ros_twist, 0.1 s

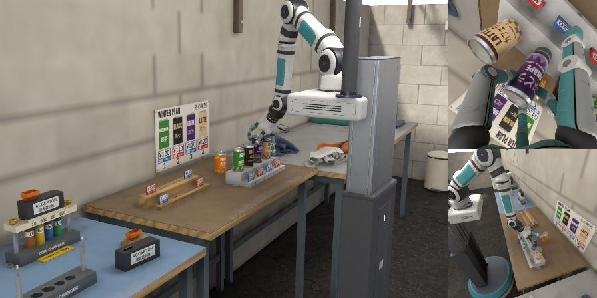R 535 -224 163, 59 -18 -79, 29 96 0, 50, tips 0 -31 147, 100 -33 140, 20 28 147, -20 28 146, -89 -29 146. Base. Camera -679 1888 656, 54 -81 -21, -83 -56 0

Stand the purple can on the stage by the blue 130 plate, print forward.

twist: {linear: {x: -0.003, y: -0.002, z: -0.021}, angular: {x: 0.00, y: 0.00, z: 0.00}}
gripper: {position: 0.036}
thumb: {thumb_x: 0.000, thumb_y: 0.000, thumb_z: 0.000}
index: {index_x: 0.000, index_y: 0.000, index_z: 0.000}
middle: {middle_x: 0.000, middle_y: 0.000, middle_z: 0.000}
ring: {ring_x: 0.000, ring_y: 0.000, ring_z: 0.000}
little: {little_x: 0.000, little_y: 0.000, little_z: 0.000}
cmd_vel: {linear: {x: 0.000, y: 0.000}, angular: {z: 0.00}}
